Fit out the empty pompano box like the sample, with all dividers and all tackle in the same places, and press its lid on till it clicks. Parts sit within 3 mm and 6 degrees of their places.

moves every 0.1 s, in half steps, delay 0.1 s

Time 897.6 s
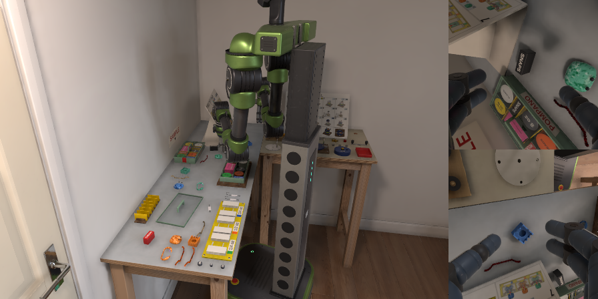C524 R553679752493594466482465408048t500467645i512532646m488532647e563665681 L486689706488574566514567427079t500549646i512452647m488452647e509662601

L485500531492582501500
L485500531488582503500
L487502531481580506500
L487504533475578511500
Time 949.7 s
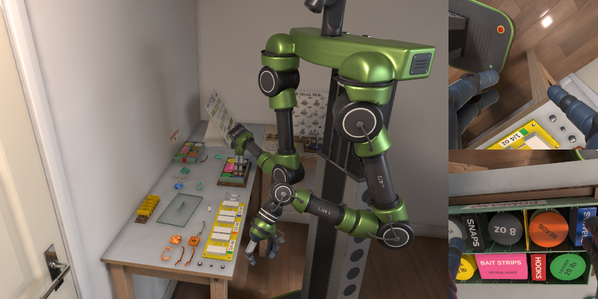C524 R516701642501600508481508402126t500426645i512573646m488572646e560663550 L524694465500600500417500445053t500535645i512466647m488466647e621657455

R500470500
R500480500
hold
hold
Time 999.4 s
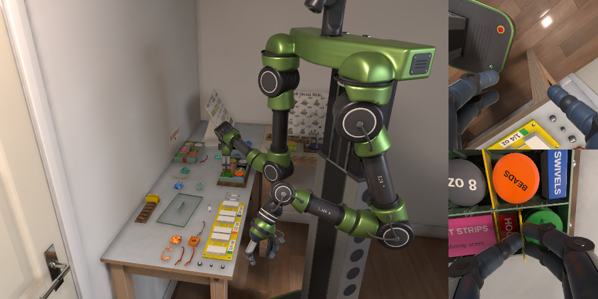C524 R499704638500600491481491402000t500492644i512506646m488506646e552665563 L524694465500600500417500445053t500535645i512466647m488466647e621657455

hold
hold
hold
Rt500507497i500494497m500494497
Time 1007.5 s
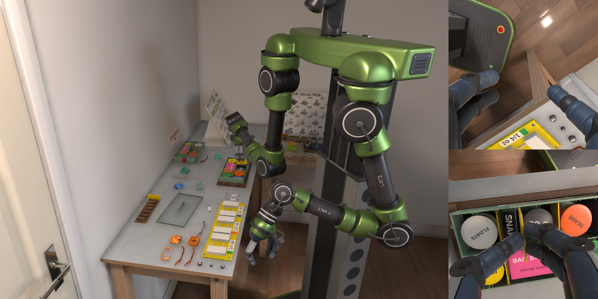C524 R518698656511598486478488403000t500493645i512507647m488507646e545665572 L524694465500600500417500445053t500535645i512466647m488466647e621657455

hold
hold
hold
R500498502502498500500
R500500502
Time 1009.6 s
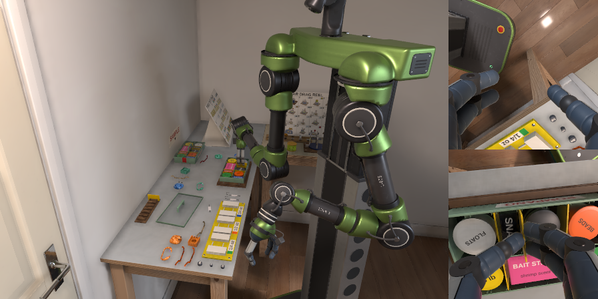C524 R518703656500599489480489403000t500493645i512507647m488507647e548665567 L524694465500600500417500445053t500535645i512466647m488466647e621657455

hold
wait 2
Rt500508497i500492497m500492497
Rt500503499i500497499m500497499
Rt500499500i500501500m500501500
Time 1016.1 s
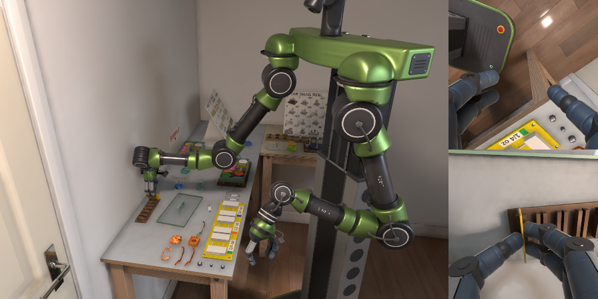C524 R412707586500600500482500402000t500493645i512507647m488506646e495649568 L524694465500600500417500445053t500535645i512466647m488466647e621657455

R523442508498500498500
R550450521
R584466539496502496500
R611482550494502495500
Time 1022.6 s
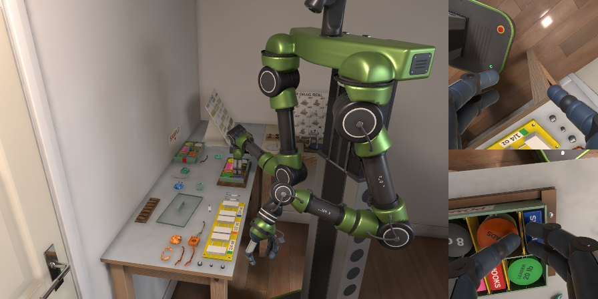C524 R513704628498599490480490403006t500488645i512511647m488511646e562662549 L524694465500600500417500445053t500535645i512466647m488466647e621657455

R488474463482488502500
R473480431467480505500t500499501
R460488401453470503500
R450494378445464502500
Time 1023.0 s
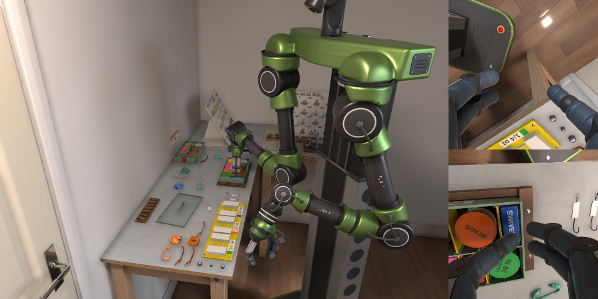C524 R510700620497598478487478403008t500487645i512512647m488512646e562662550 L524694465500600500417500445053t500535645i512466647m488466647e621657455

R448496366442460500500
R446496360446458498500
R445496357452458495500
R445498355462460494500
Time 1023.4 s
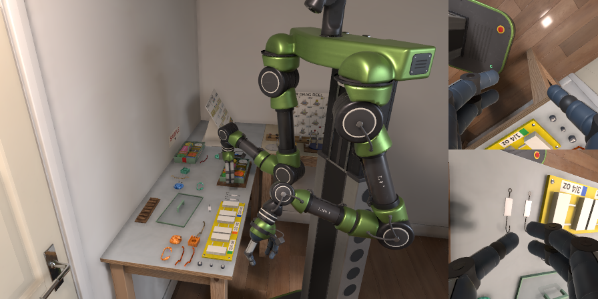C524 R500699597506586449509449415008t500487646i512512647m488512646e562663555 L524694465500600500417500445053t500535645i512466647m488466647e621657455

R443496355474460495500
R443496353490460499500
R443496351504458502500
R447494352519460510500
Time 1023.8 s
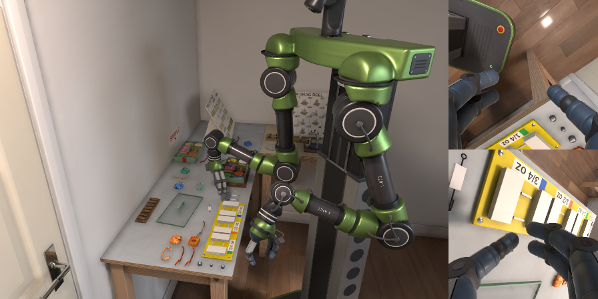C524 R490698572522579443527438426008t500487646i512512647m488512646e561664563 L524694465500600500417500445053t500535645i512466647m488466647e621657455

R451494356532462519500
R452492360541464530500
R454492360546464537500
R455494358548464541500
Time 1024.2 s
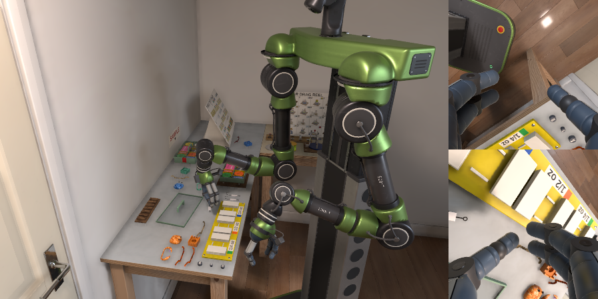C524 R480698548524591466551458425008t500487646i512512647m488512646e557665570 L524694465500600500417500445053t500535645i512466647m488466647e621657455

R453494354542462543500
R451494352534460538500
R449494350521458528500
R447494352510458517500
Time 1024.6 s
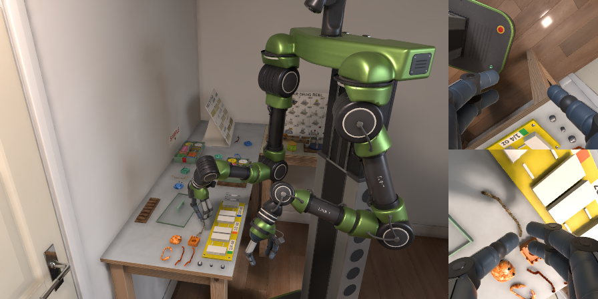C524 R471697524507600495573491433008t500487646i512512647m488512646e546665567 L524694465500600500417500445053t500535645i512466647m488466647e621657455

R447494354503458508500
R447494354500460504500
R447494354500460504500
R447494356500458504500
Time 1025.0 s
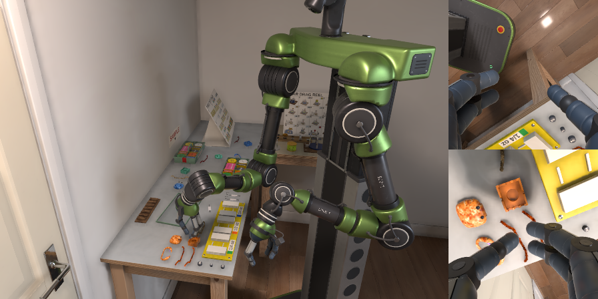C524 R460696499503600500588498453008t500487646i512512647m488512646e533663553 L524694465500600500417500445053t500535645i512466647m488466647e621657455

R447494356498458504500
R448494360498460502500
R452494366498462502500
R456494381498466502500
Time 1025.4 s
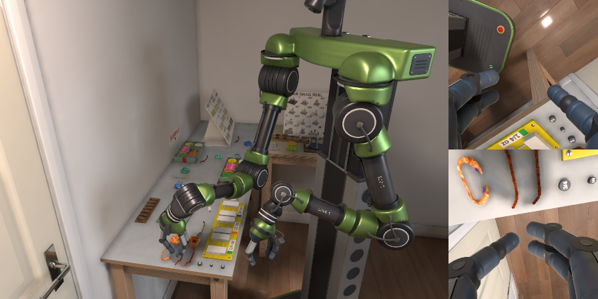C524 R451696474501600501597499475008t500487646i512512647m488512646e522656537 L524694465500600500417500445053t500535645i512466647m488466647e621657455

R464496404498472504500
R473496431498480504500
R484496462498488502500
hold
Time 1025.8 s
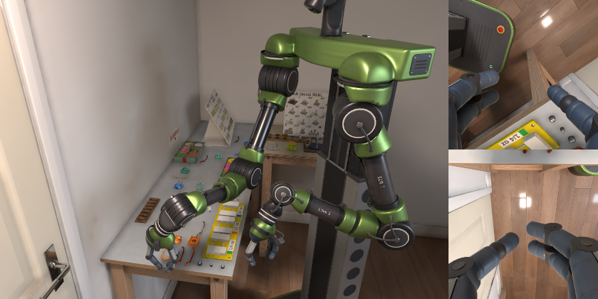C524 R444695458500600501600500491008t500487646i512512647m488512646e514648525 L524694465500600500417500445053t500535645i512466647m488466647e621657455

hold
hold
hold
hold
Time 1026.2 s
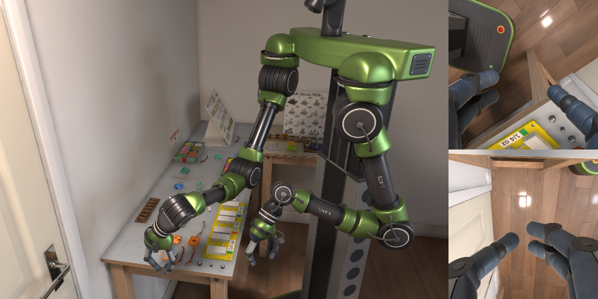C524 R444695456500600501600500493008t500487646i512512647m488512646e513646523 L524694465500600500417500445053t500535645i512466647m488466647e621657455

hold
R502500504
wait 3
B499499499
B497493496
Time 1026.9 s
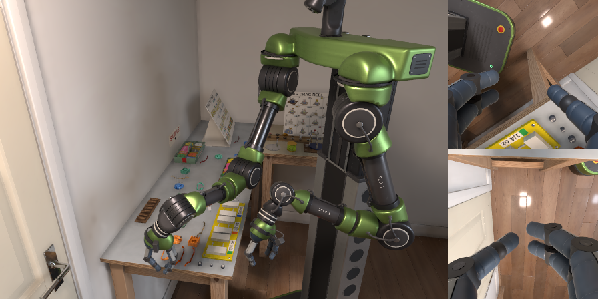C524 R444695457500600500600500493008t500487646i512512647m488512646e513647524 L524694465500600500417500445053t500535645i512466647m488466647e621657455

B493483491
B488472485
B483462479
B479454474
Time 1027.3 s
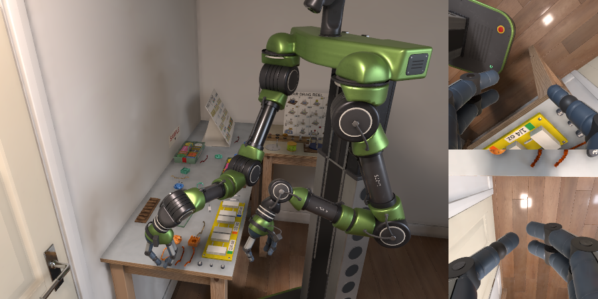C524 R442696467500600501599500490008t500487646i512512647m488512646e514647533 L523694473500600501415500447053t500535645i512466647m488466647e619657461

B477448471
B475444468
B473442467
B473442467
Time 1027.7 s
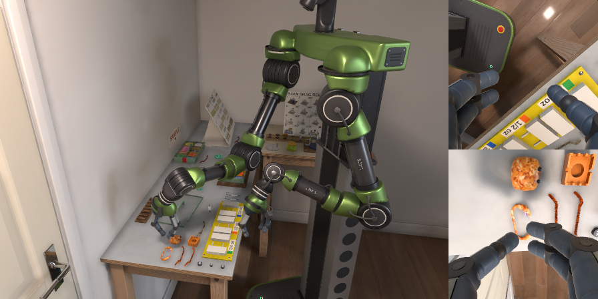C524 R441695505500600500598500481008t500487646i512512647m488512646e518647564 L522694504500600500411500455053t500535645i512466647m488466647e616657482

B474444468
B476448470
B479453473
B483460477
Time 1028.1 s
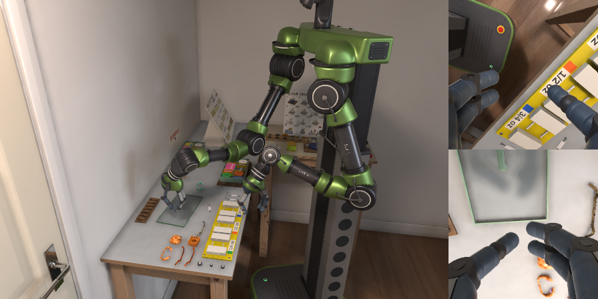C524 R443695546500600500596500472008t500487646i512512647m488512646e525647597 L524694537500600500407500464053t500535645i512466647m488466647e616657506

B487469483
B491479489
B495490494
hold
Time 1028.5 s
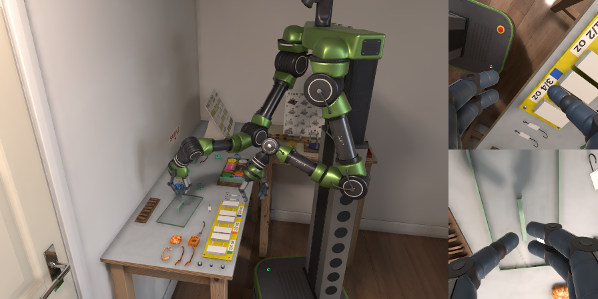C524 R446695570500600500594500466008t500487646i512512647m488512646e531647615 L526694556500600500405500469053t500535645i512466647m488466647e616657520

hold
hold
hold
hold
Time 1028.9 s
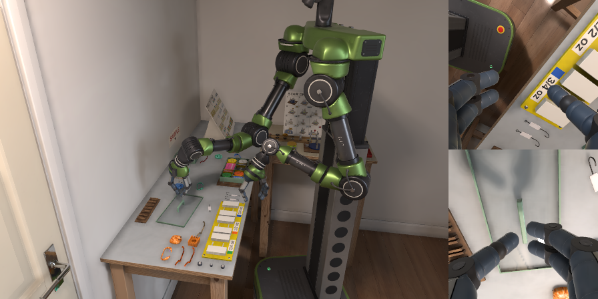C524 R446696569500600501594500466008t500487646i512512647m488512646e531647616 L526694556500600500405500469053t500535645i512466647m488466647e616657521

hold
hold
hold
R500518498500496500500t500499500i500501500m500502500
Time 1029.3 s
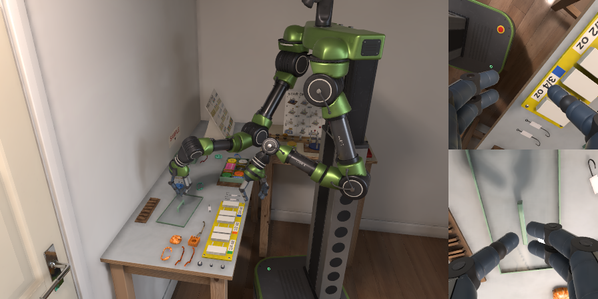C524 R446695570500600500594500466008t500487646i512512647m488512646e531647616 L526694557500600500405500469053t500535645i512466647m488466647e616657521

R498538496500492500500t500494500i500506500m500506500
R498556498
R498562500
R500556502498498502500
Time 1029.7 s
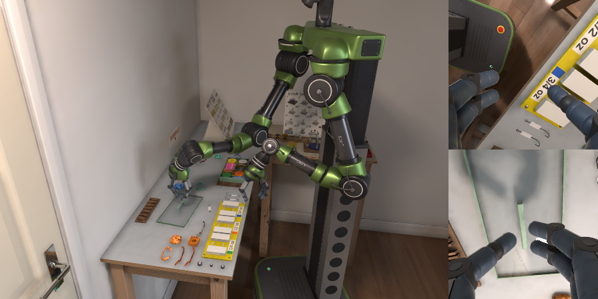C524 R446701569500600501595500469016t500483646i512516647m488516646e531647616 L526694556500600500405500469053t500535645i512466647m488466647e616657521

R502542502
R502524502
hold
R502502502500500500500
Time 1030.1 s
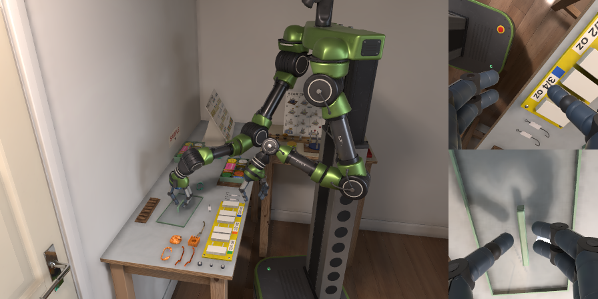C524 R445709569500600500595500470020t500481646i512518647m488518647e531647616 L526694556500600500405500469053t500535645i512466647m488466647e616657521

hold
hold
Rt500505500i500496500m500496500
Rt500506500i500495500m500495500
Rt500506500i500495500
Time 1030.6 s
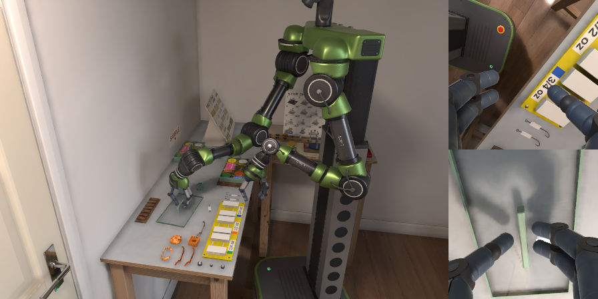C524 R445710569500600500595500470019t500481646i512517647m488517647e531647616 L526694556500600500405500469053t500535645i512466647m488466647e616657521

Rt500506500i500495500m500495500
Rt500506500i500495500m500495500
Rt500506500i500495500m500495500
Rt500501499i500497500m500498500
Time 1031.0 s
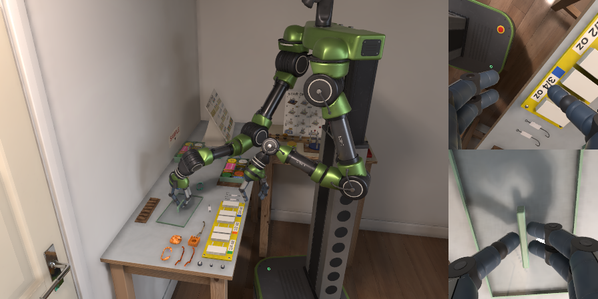C524 R445710569500600500595500470006t500488646i512512647m488512647e531647616 L526694556500600500405500469053t500535645i512466647m488466647e616657521

Rt500509495i500494497m500494497
Rt500516491i500488494m500488494
Rt500522488i500484492m500484492
R502496500
R502480500
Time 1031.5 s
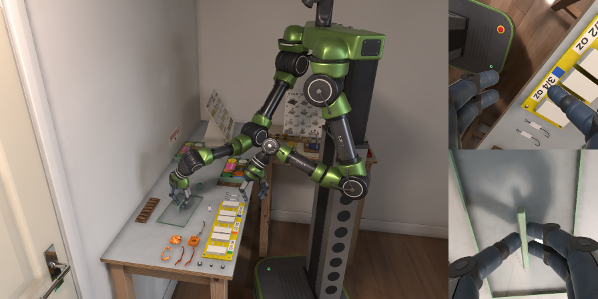C524 R445710569500600500595500470002t500491645i512510646m488510646e531647616 L526694556500600500405500469053t500535645i512466647m488466647e616657521

R502462500t500520490
R502444502
R504434504
R516430522500498500500
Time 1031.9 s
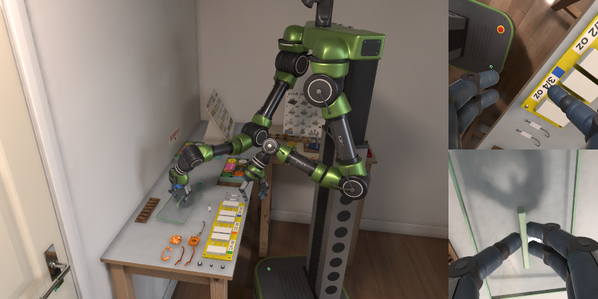C524 R446703569500600500595500470002t500491645i512510646m488510646e531647616 L526694556500600500405500469053t500535645i512466647m488466647e616657521

R532434542500498498500
R557454574500496498500
R576474602498496496500
R590490620
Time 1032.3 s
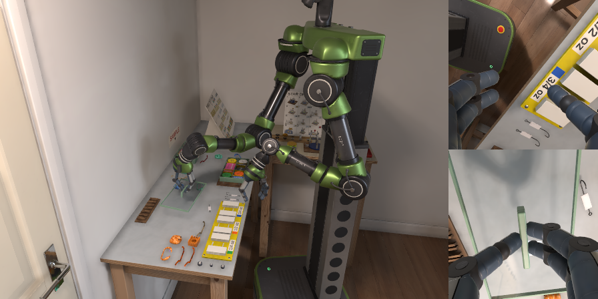C524 R450694575500600500596500471002t500491645i512510646m488510646e536651621 L526694556500600500405500469053t500535645i512466647m488466647e616657521

R596496625498496496500
R595498627500496496500
R595500627500494496500
R596500625
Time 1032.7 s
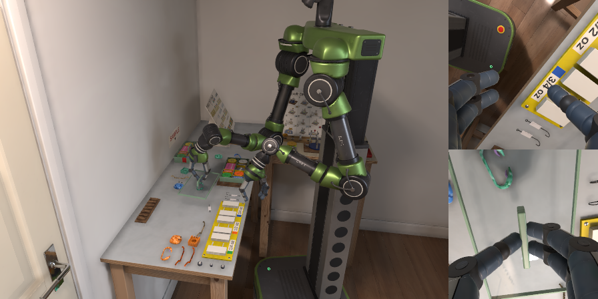C524 R466693595502600499596498473002t500491645i512510646m488510646e553661635 L526694556500600500405500469053t500535645i512466647m488466647e616657521

R596500625500496496500
R596500625500496496500
R596500625500496496500
R596500625500496496500
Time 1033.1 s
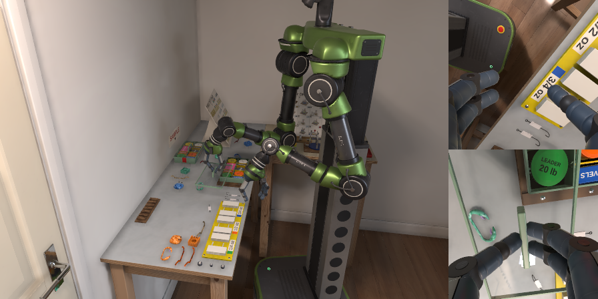C524 R485693619504600498597496476002t500491645i512510646m488510646e572665648 L526694556500600500405500469053t500535645i512466647m488466647e616657521

R594498622500496496500
R588498616500496496500t500519491i500483492m500484492
R582500603
R566508581502496498500
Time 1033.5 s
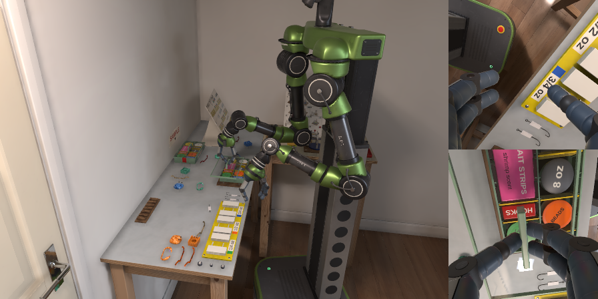C524 R502693640506600498598494479002t500491645i512510646m488510646e593664654 L526694556500600500405500469053t500535645i512466647m488466647e616657521

R548512559
R526510535
hold
R504502504
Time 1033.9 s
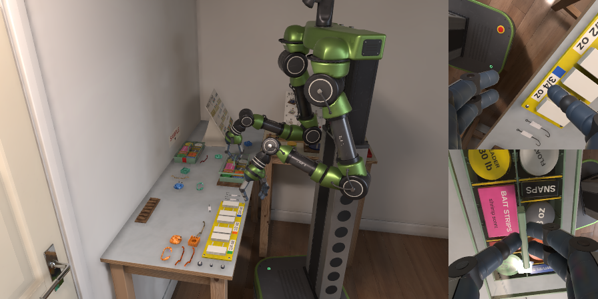C524 R510694650506600499598494480002t500491645i512510646m488510646e606660652 L526694556500600500405500469053t500535645i512466647m488466647e616657521

hold
hold
hold
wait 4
R500508502
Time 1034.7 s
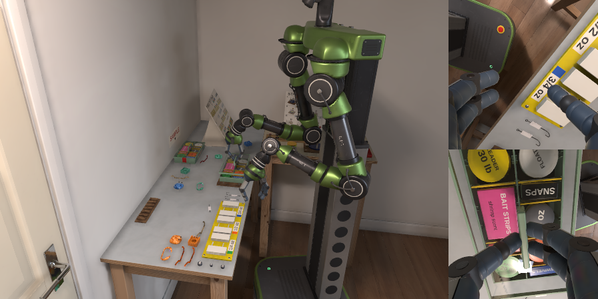C524 R510695650507600499598493480002t500491645i512510646m488510646e606660651 L526694556500600500405500469053t500535645i512466647m488466647e616657521

R502516504500500502500
R502522504
R502524502
R502524500
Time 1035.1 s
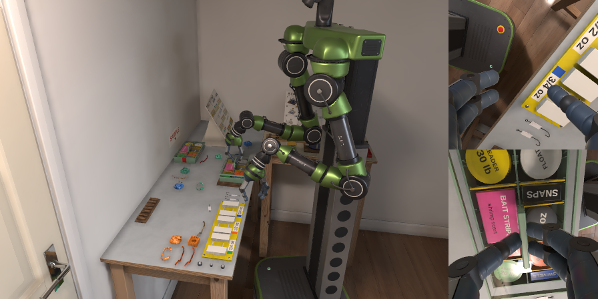C524 R510697651506600499598494480002t500491645i512510646m488510646e607660651 L526694556500600500405500469053t500535645i512466647m488466647e616657521

R502522500
R500514500
hold
hold
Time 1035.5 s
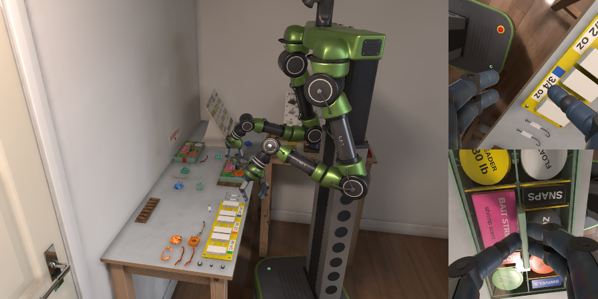C524 R510701651506600499598494480002t500491645i512510646m488510646e608659651 L526694556500600500405500469053t500535645i512466647m488466647e616657521

hold
R502506500
R502510500
R502514500
R502516500
R502516500
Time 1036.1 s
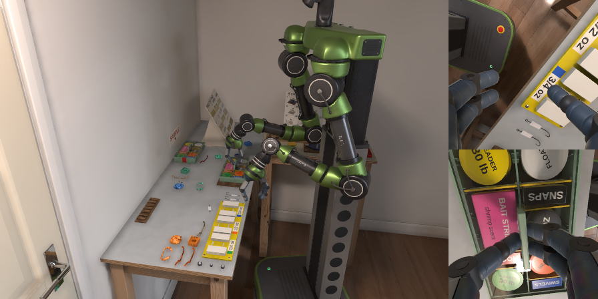C524 R510701651505600499598495480002t500491645i512510646m488510646e609659651 L526694556500600500405500469053t500535645i512466647m488466647e616657521

R502516500t500518492i500483492
hold
R502516500t500520489i500485493m500485493
hold
hold
R502516500
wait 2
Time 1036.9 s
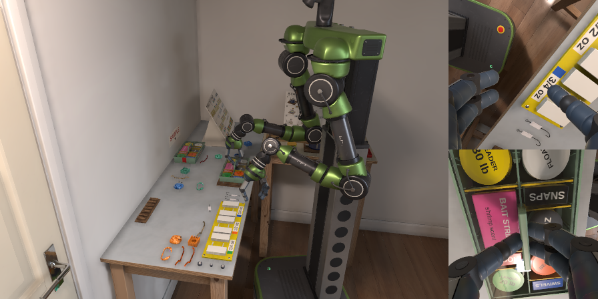C524 R509702651505600499598495480002t500492644i512511646m488511645e609659651 L526694556500600500405500469053t500535645i512466647m488466647e616657521

R502518500
hold
R502520500
hold
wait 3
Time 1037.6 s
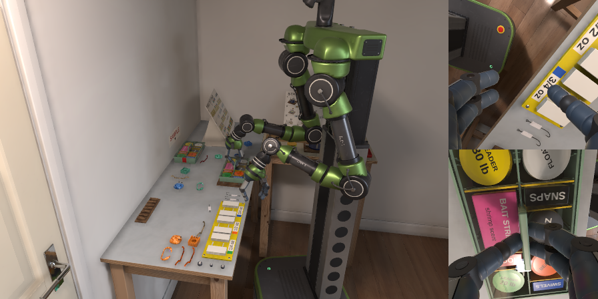C524 R509702651505600499598495480002t500492644i512511646m488511645e608659651 L526694556500600500405500469053t500535645i512466647m488466647e616657521

R504512500
R504504500
R504498500
R502492500
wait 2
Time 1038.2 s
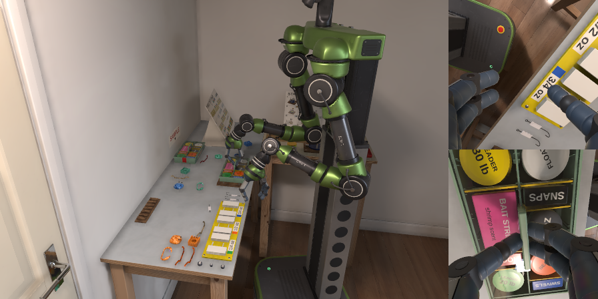C524 R509701651506600499598494480002t500492644i512511646m488511645e608660651 L526694556500600500405500469053t500535645i512466647m488466647e616657521

hold
R502498500
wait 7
Rt500518491i500484494m500485494
R502500500t500509496i500492497m500492497
Rt500499500i500501500m500501500
Rt500498500i500502500m500502500
Rt500498500i500503500m500503500
